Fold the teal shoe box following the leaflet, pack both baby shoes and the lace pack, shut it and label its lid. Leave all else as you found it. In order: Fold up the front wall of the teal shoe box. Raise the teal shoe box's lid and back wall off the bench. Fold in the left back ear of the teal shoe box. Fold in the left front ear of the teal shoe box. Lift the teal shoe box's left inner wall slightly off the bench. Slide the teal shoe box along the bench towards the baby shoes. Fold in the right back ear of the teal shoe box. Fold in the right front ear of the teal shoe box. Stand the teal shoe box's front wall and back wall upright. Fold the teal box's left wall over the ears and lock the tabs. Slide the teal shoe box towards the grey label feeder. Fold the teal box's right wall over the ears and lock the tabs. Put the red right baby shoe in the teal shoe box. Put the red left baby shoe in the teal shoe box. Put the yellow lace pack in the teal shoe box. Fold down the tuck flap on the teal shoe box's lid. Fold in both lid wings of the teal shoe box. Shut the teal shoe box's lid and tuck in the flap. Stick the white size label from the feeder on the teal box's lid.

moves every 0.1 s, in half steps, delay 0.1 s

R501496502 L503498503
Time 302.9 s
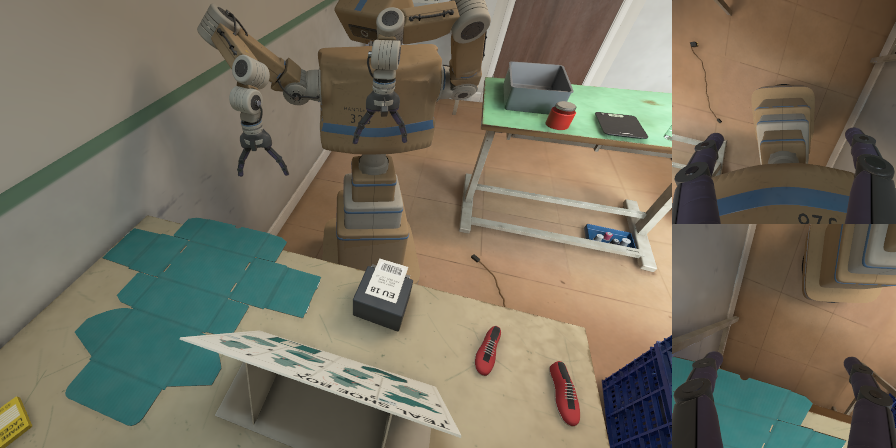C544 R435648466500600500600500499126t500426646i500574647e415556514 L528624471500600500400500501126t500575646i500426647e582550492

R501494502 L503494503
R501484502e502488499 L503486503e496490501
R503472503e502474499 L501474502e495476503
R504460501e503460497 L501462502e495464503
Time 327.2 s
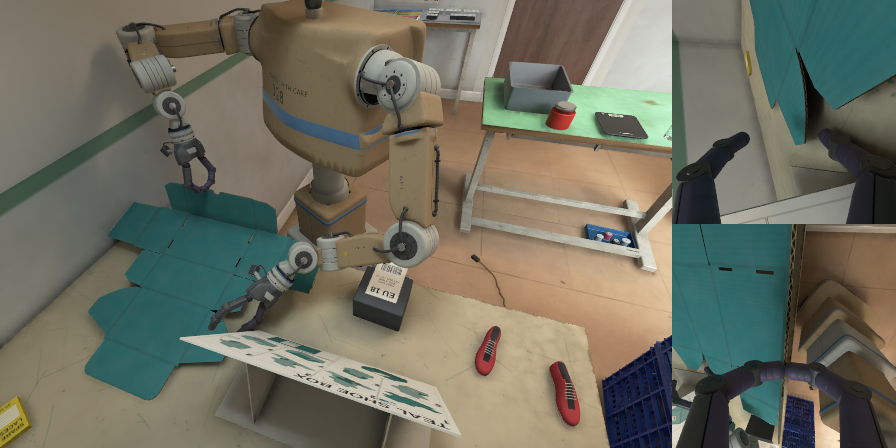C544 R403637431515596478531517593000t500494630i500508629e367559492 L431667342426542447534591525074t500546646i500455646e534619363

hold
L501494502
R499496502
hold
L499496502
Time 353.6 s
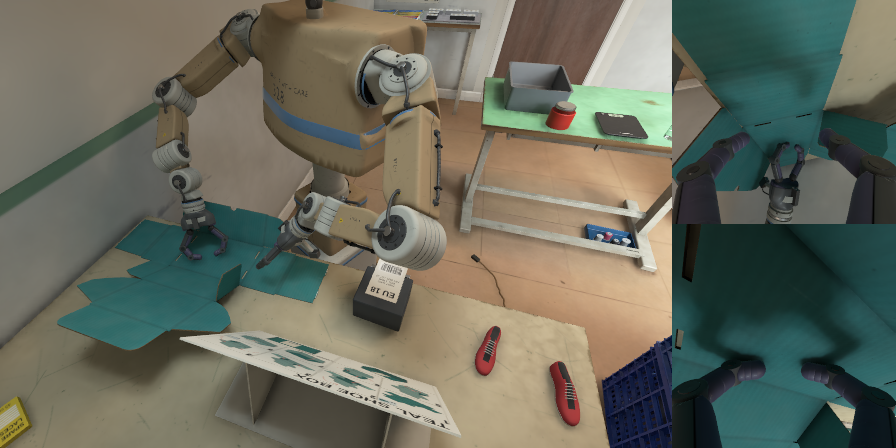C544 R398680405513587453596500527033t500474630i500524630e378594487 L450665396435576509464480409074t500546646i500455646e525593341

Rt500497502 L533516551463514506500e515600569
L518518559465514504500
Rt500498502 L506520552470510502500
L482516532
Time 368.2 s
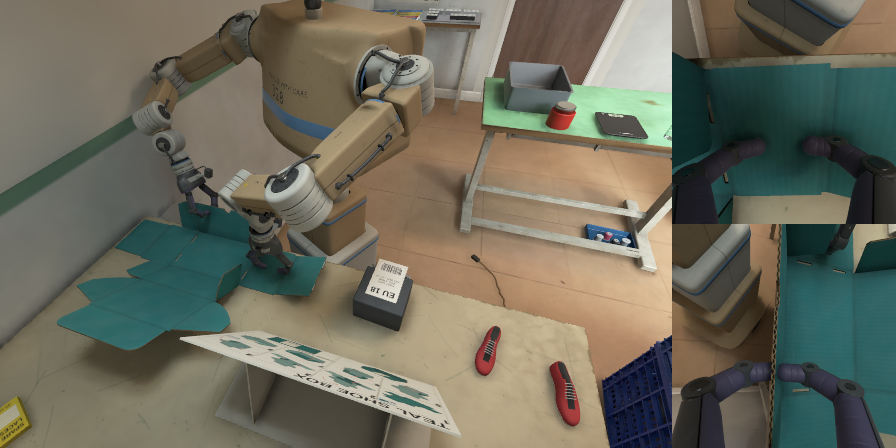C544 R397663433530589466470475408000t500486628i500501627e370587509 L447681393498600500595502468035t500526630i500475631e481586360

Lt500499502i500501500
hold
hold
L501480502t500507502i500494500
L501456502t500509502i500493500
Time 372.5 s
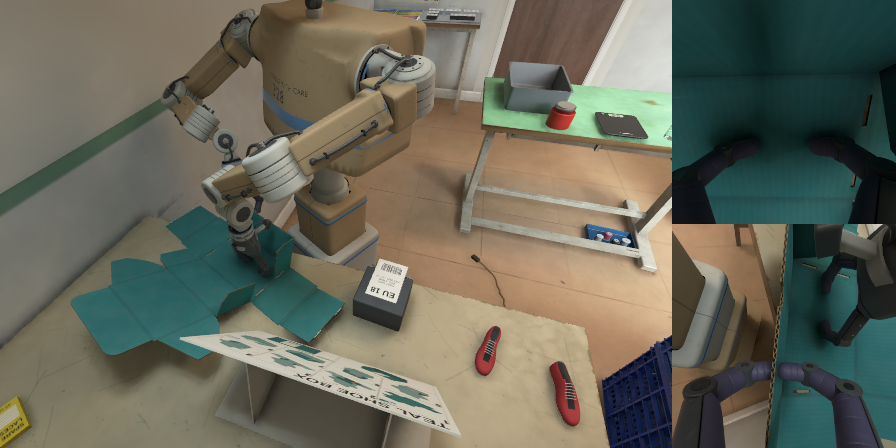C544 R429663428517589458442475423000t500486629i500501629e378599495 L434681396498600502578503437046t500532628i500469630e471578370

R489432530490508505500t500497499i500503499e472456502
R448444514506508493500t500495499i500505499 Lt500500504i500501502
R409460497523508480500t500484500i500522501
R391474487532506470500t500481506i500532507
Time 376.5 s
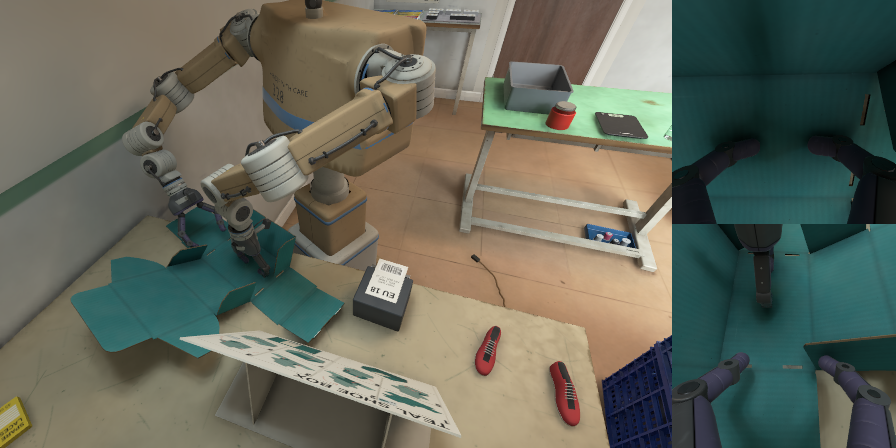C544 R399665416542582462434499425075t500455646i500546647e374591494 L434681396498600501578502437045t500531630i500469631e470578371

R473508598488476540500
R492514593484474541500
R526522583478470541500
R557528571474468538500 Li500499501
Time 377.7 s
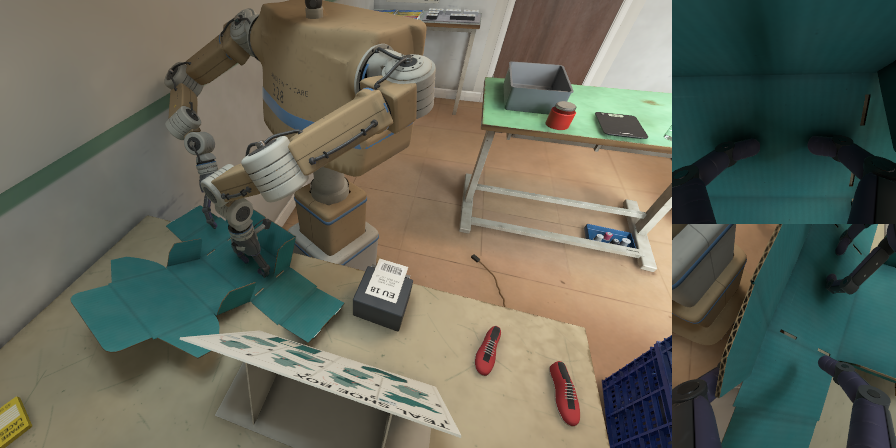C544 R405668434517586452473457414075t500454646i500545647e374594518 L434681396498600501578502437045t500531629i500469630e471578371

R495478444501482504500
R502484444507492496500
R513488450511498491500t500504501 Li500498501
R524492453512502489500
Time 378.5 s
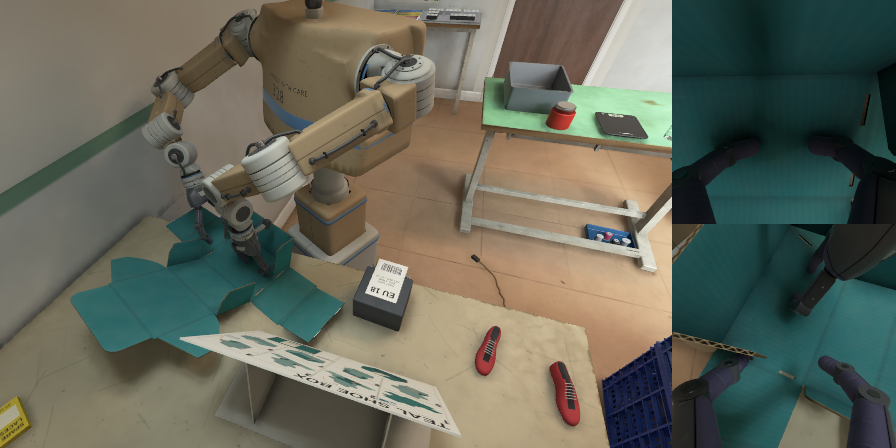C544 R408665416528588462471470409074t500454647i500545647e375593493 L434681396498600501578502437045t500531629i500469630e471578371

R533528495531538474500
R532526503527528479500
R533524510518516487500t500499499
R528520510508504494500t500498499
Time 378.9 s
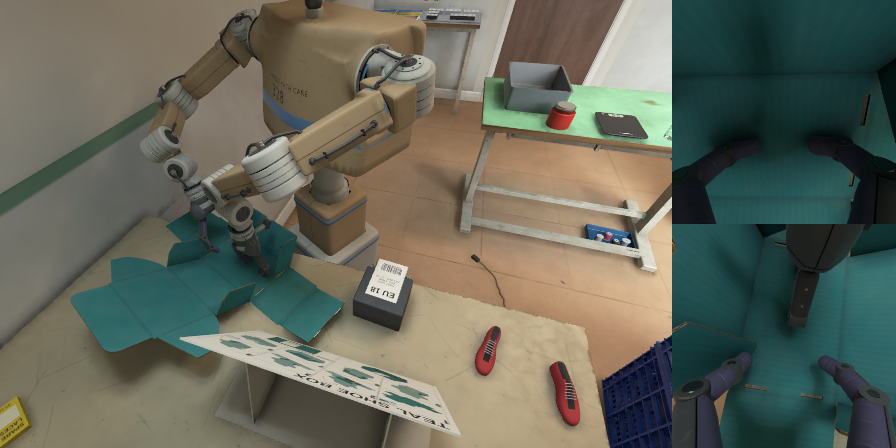C544 R414670415536589473444497417071t500458647i500545647e380596485 L434681396498600501578502437045t500530629i500469630e471578371

R519512508t500497499 Li500499502
R506500502497496503500t500496500
R476474495483484516500e481480515
R448452493467468528500t500496501e465466536
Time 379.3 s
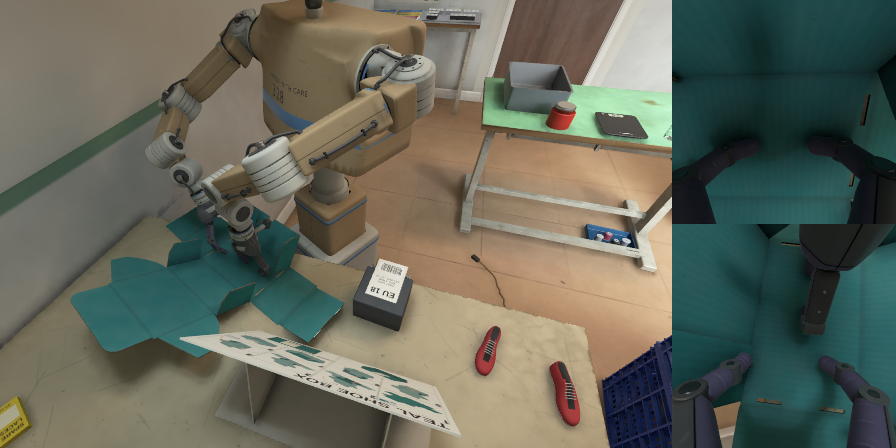C544 R417673416538589475443501418071t500457645i500545647e381598484 L434681396498600501578502437045t500530629i500469630e471578371

R438440511455448541500t500497500e454460564
R444444536456442543500
R451462546477470516500t500499500
R452484542500508479500t500501500
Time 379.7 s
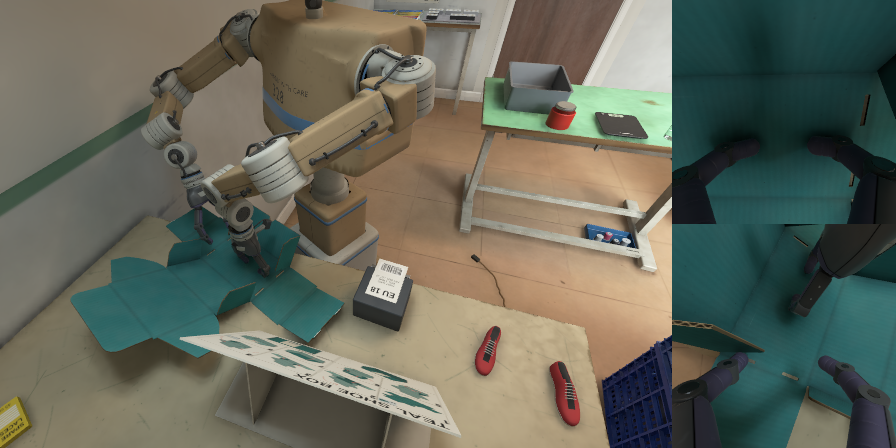C544 R406663418526588461475467409076t500453646i500545647e373591496 L434681396498600501578502437045t500530629i500469630e471578370

R453498538513530456500
R454498537516534453500
R454498537518536453500t500501500
R459498534514532458500 Li500498502
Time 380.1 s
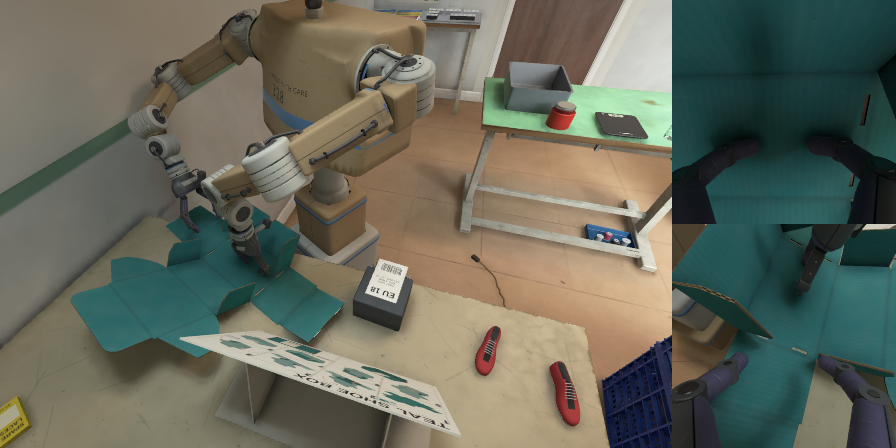C544 R397661427540583460457478412075t500454646i500545647e371589507 L434681396498600501578502437045t500531629i500469630e471578370

R474498524510520472500
hold
hold
R502498499 Lt500499503
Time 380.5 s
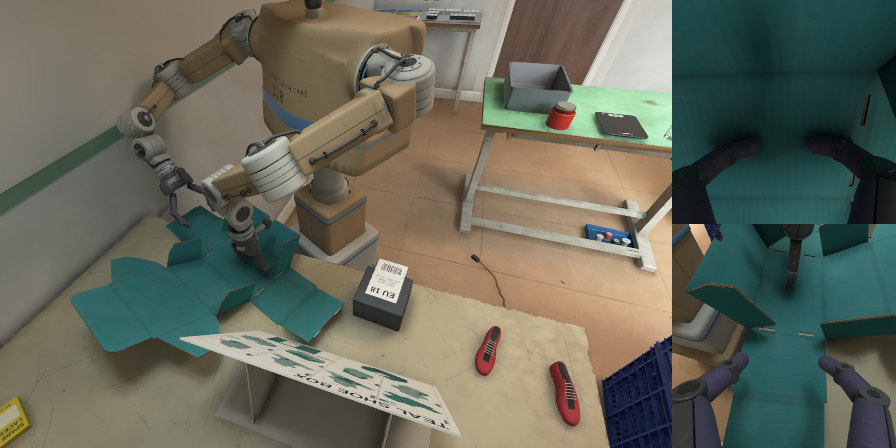C544 R391661431550576459442495419074t500454646i500545647e371589509 L434681396498600501578502437045t500531629i500469630e471578370

hold
hold
Rt500491501i500509500
Rt500472497i500528497
Rt500455489i500544490
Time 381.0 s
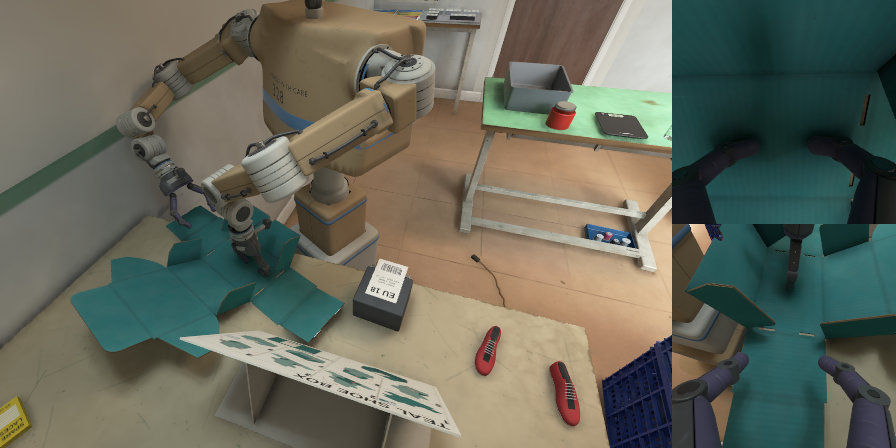C544 R391661431550576459442495419077t500453646i500546647e371589509 L434681396498600501578502437045t500530629i500469630e471578370

Rt500455481i500545484
Ri500534483
Rt500485489i500519488
Rt500492493
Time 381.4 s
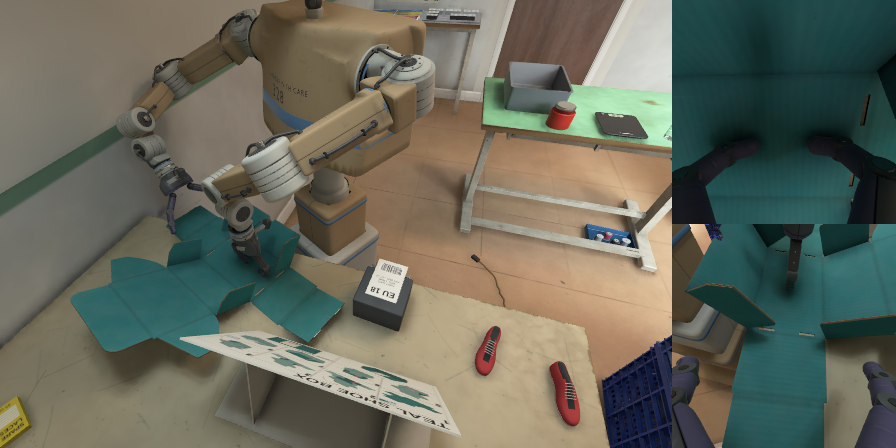C544 R391661431550577459442495419126t500407633i500594635e371589509 L434681396498600501578502437045t500530629i500469630e471578370

hold
hold
R505528483499496489500
R508556467498492479500
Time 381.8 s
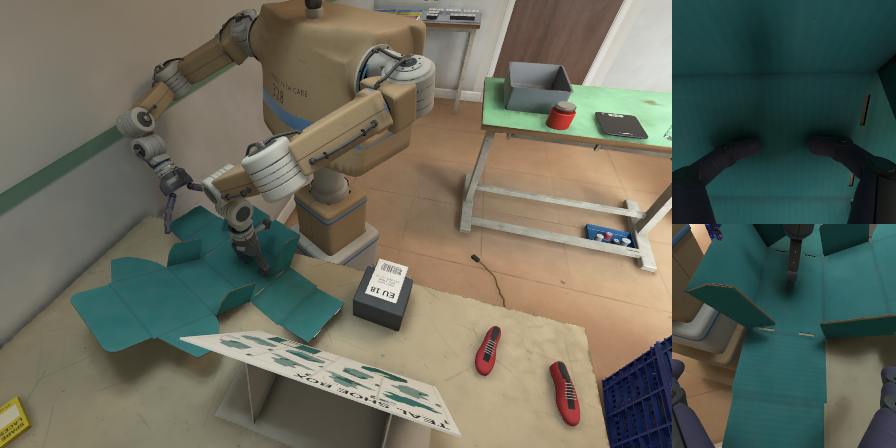C544 R391661431550577459442495419126t500399626i500602629e371589509 L434681396498600501578502437045t500530629i500469630e471578370

R509566461497492476500
R508560465496494478500e545514374
R509552469496496484500e557514375
R516536467496498493500
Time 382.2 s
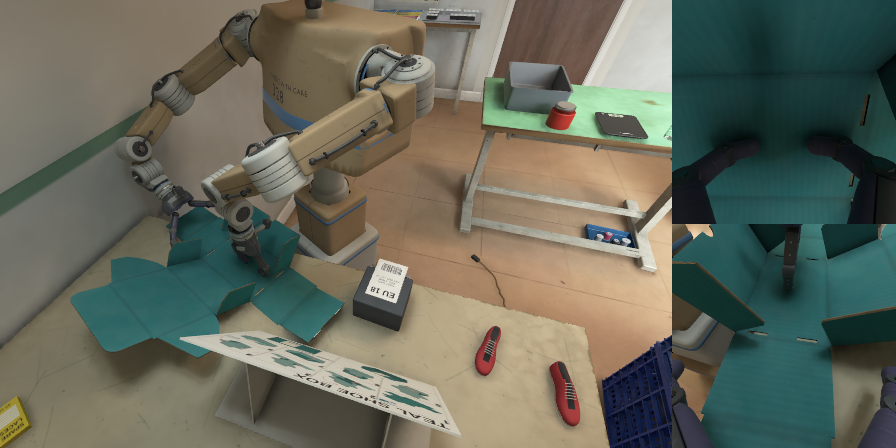C544 R393673425564566461446502416126t500399626i500602629e377593487 L434681396498600501578502437045t500530629i500469630e471578370

R533526466497500497500
R544516465497502495500
R543506473495504494500
R542500498493504496500
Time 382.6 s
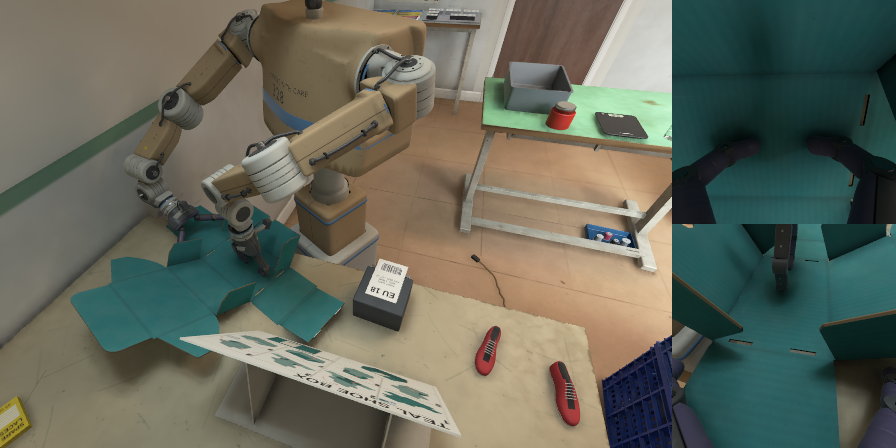C544 R398679417568562460448503415126t500399626i500602629e387597474 L434681396498600501578502437045t500530629i500469630e471578370

R540496514492508498500
R535492508494518498500
R526486497496524499500 Lt500500503
R516478494
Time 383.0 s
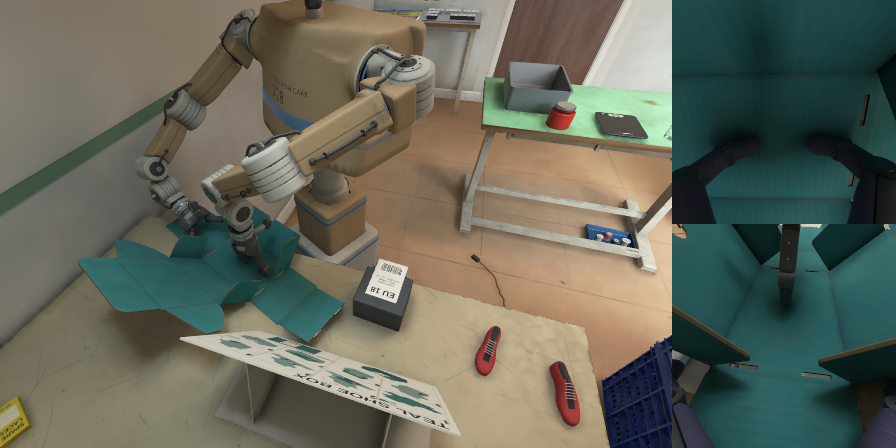C544 R405679417566558453441501419126t500399626i500603628e384603486 L434681396498600501578502437045t500530629i500469630e471578370

R509470496i500498501
R507466496498500499500
R509464496i500499501
R509470496
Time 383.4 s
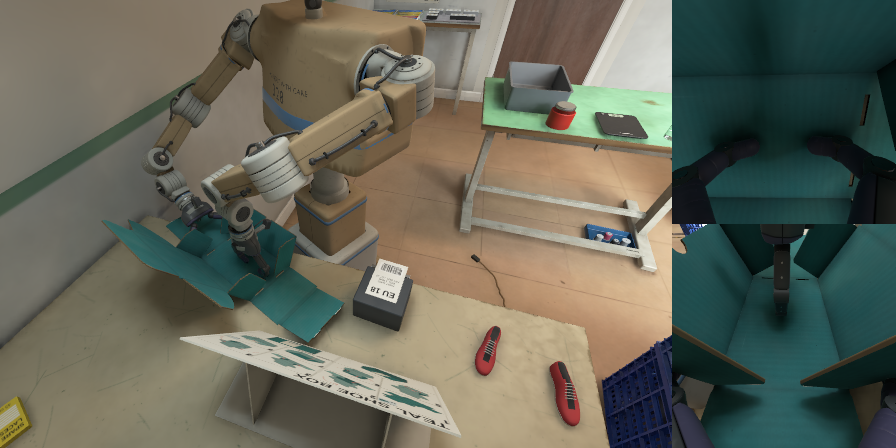C544 R407675416563558447435500424126t500398626i500601629e383606496 L434681396498600501578502437045t500530629i500469630e471578370

R507476496 Li500499503
hold
R507492498
hold
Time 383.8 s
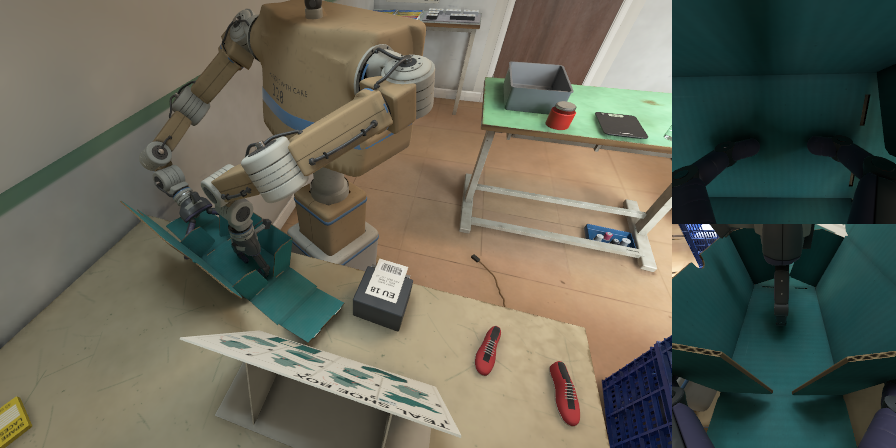C544 R407671416563557447435500424126t500398626i500603628e382605498 L434681396498600501578502437045t500530630i500469631e471578370

Li500498502
Rt500501501i500497503
R506494500499498502500t500510507i500484512
R506492502501498502500t500519512i500469519
R505492504t500524514i500459521
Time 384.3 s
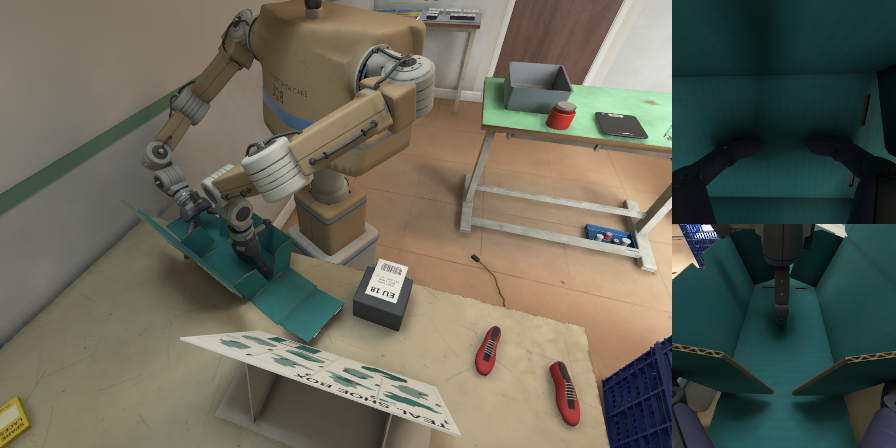C544 R407671416562557447435500424126t500400627i500602629e382605499 L434681396498600502578503437045t500531630i500469631e471578370

R506494502501496502500t500517509i500468515
R508496502t500525511i500461510
R508498502t500524510i500463507
R507498504t500529511i500458508
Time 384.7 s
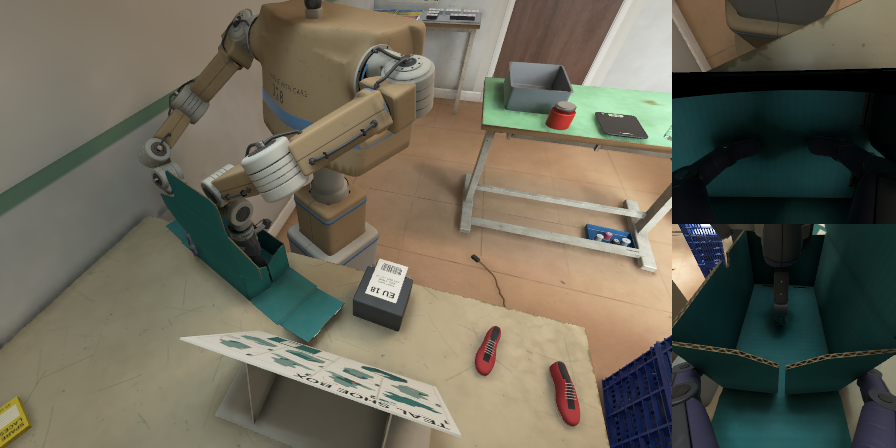C544 R406670417561559447435500424126t500421640i500577644e381605500 L434681396498600502578503437045t500530630i500469631e471578370

R505496504500498500500t500521509i500470508
R505498504t500513506i500481507
R503500503t500508504i500487506
R501500502t500505503i500490505
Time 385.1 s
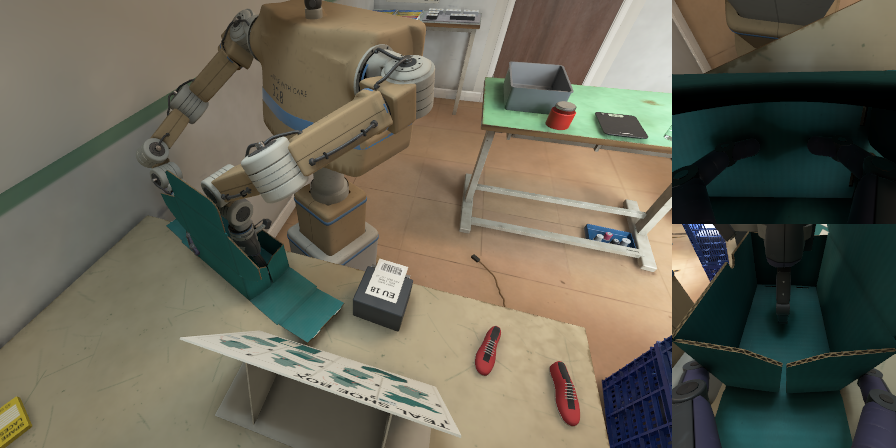C544 R406669418563559449436501423126t500422643i500578643e381604499 L434681396498600502578503437045t500530630i500469631e471578370

R499502502t500503502i500492504
Rt500502501i500494503 Li500498501
Rt500502500i500495502
Rt500501500i500496502
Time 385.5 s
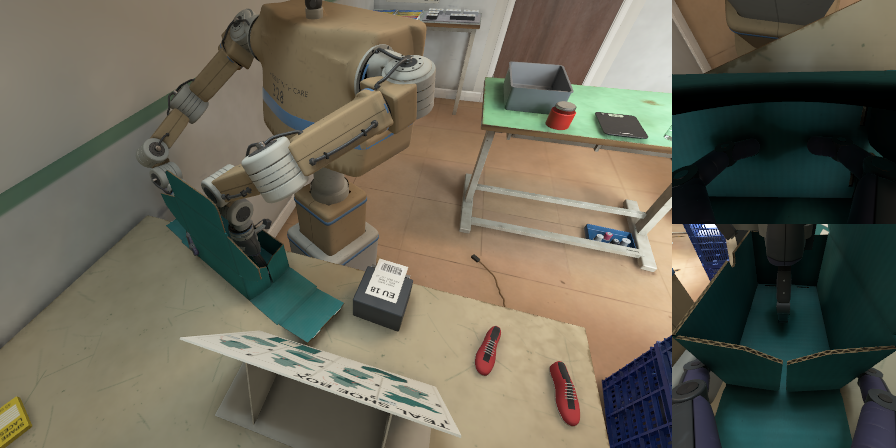C544 R406670418563559449436500423126t500420643i500580643e381604499 L434681396498600502578503437045t500530630i500469631e471578370

Ri500497501
Ri500497502 Lt500501503
R501500502t500504502i500492504
R499502502t500507503i500486505
R499502502t500508503
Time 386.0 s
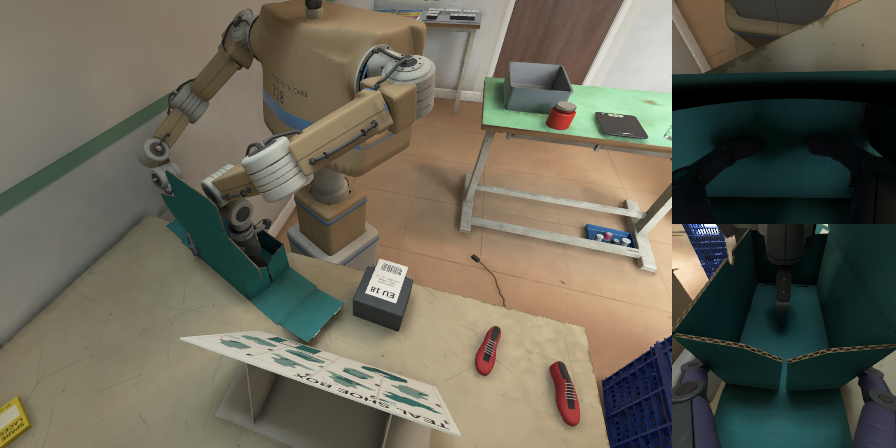C544 R405670418562559448436500423126t500420642i500581643e381604500 L434681396498600501578502437045t500530629i500469630e471578370

Rt500508503i500485505
hold
Li500499502
Rt500508504i500486506 Lt500502503i500497503
Rt500515506i500476508 L500498500501502502500t500507513i500482518
Rt500522507i500465508 L498478499501504502500t500518520i500480519
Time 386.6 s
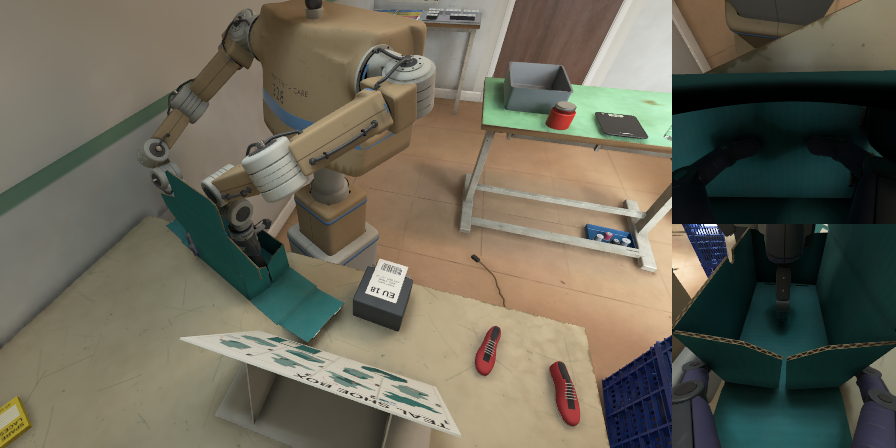C544 R405670418562559448436500423126t500420643i500578644e381604499 L434681396498600501578502437045t500530630i500469631e471578370

R498500501500498500500i500464508 L494450500t500520519i500478518
R492500500500496500500t500523507i500463508 L493428502500498500500t500517511i500481509
R482502499500494500500 L486404504502494501500t500510502i500499500e492436491
R473502498500490500500 L481388509500490500500t500499497i500506497e489424501
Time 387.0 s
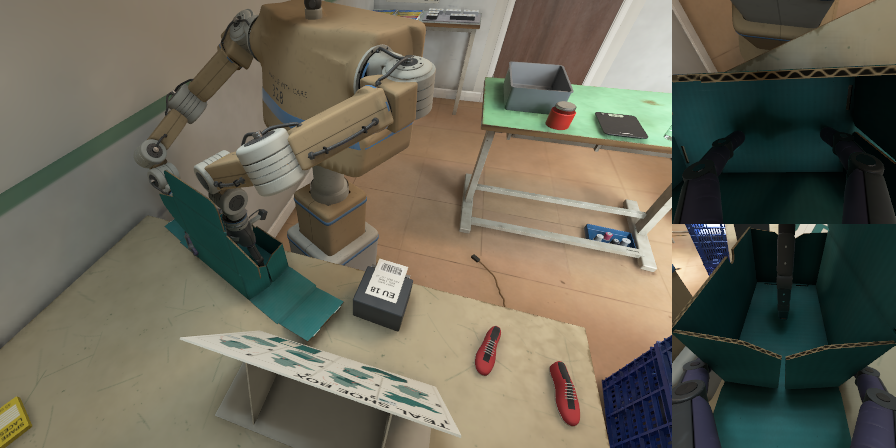C544 R404670418563558449438500422126t500421643i500576644e380603498 L432669396497600502577503437084t500549651i500448650e470573368

R467502499502488501500 L474388509500488500500t500497496
R463504498502488501500 L472392511500486500500t500496497
R459504496502488501500 L469390499491486510500e496418513
R454502495501488502500 L468384487479486523500t500499499e504402514
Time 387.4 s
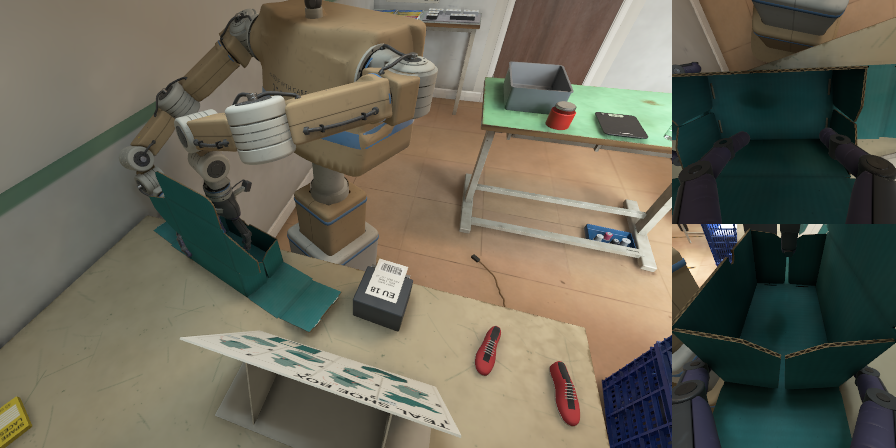C544 R397670417568557455444500417126t500420643i500576644e381597484 L426647398496600501583504444075t500546647i500455647e469558368

R467500499501490504500t500526508i500463508 L470392473476490526500e513400514
L471404462481494524500e518414509
R499500504 L472430454488496513500
L473456444
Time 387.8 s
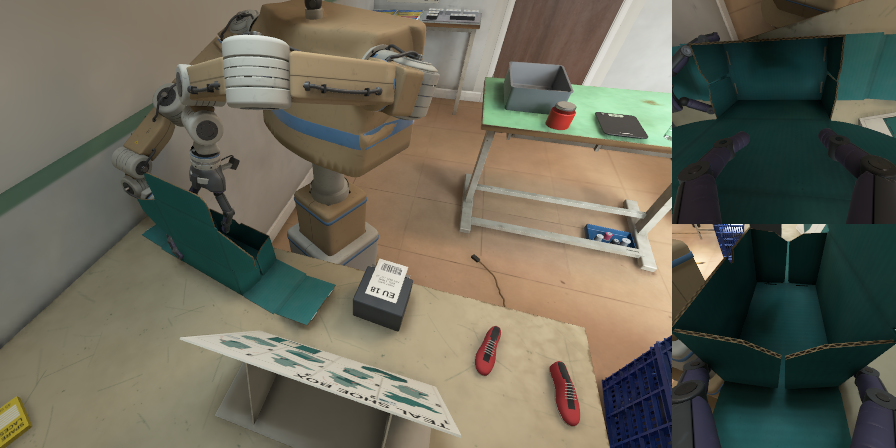C544 R392670417570558459449500414126t500420643i500576644e385593473 L419626391480597486585510448074t500546646i500455647e471539371

L469480441
L470494439
L471504444
L473510448
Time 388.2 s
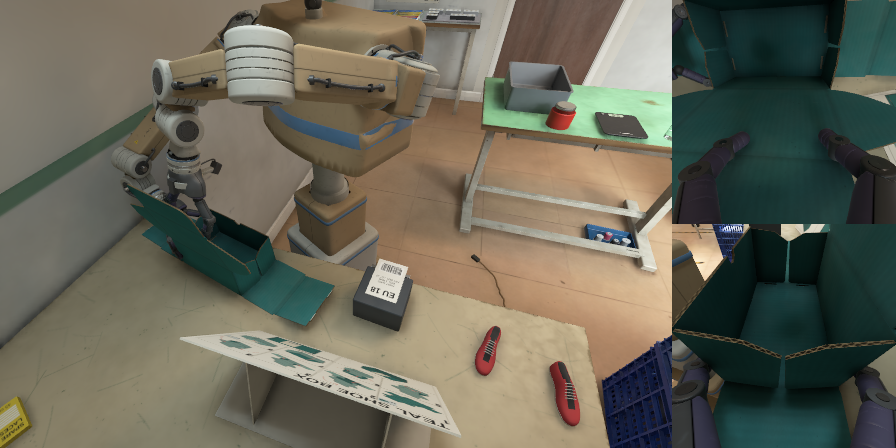C544 R391670417570558458449500414126t500420643i500576644e385593473 L412623380479597485585510449074t500545646i500455647e473536370

L485508464
L501502484
L530488511
L560474536
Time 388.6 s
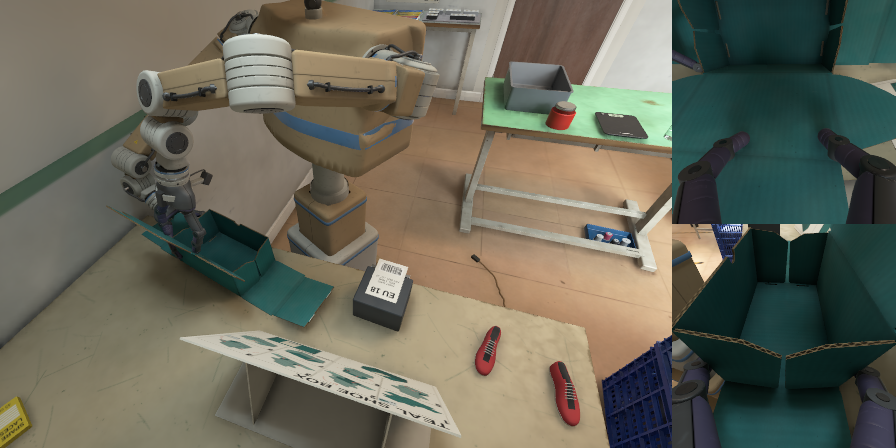C544 R391670417570558458448500414126t500421643i500576644e385593473 L410624374479597485585510449073t500545646i500455647e473538369

L591480537508490502500e544476455
L611500518518474501500t500502500e562492431
L625516499527462500500t500501500
L630522490529458500500
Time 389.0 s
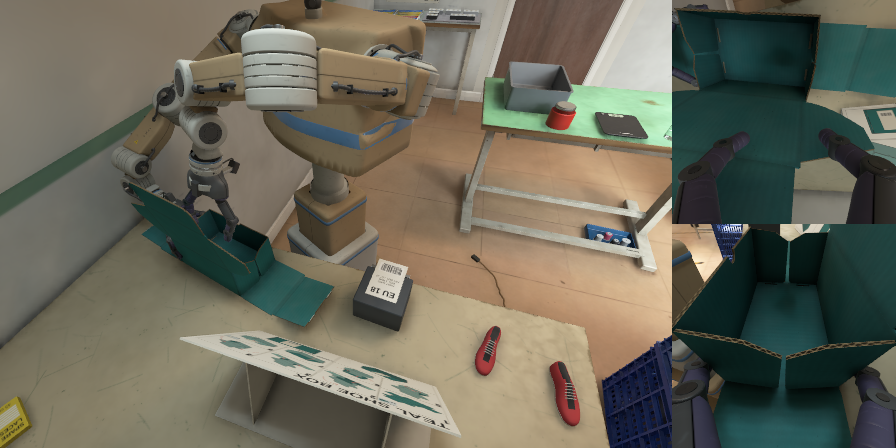C544 R391670417570558458448500414126t500421643i500577644e385593473 L428623379479597490590515460074t500546646i500455647e481534359

L630524490531456501500
L630526490532456499500
L626530489532452499500
L617532486530450498500
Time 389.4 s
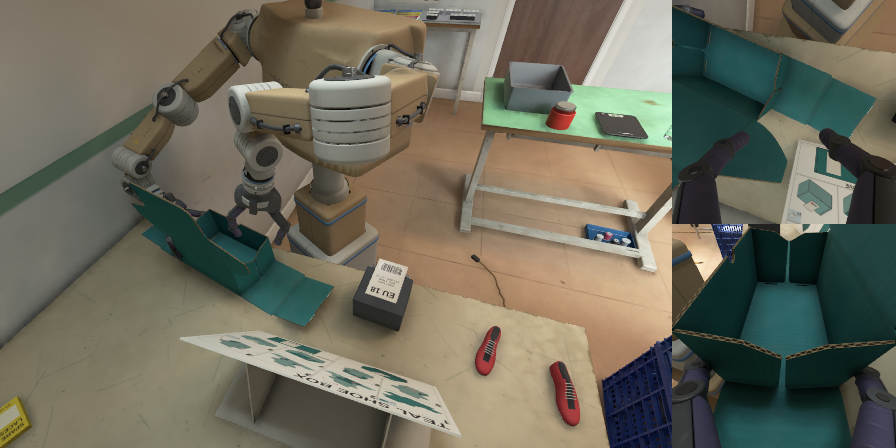C544 R391670417570559458448500414126t500421643i500577644e385593473 L454628376479598504597521493075t500546646i500455647e503541342

L597540480526440495500
L574550474521430492500
L563558468520422489500
L558556467517422490500
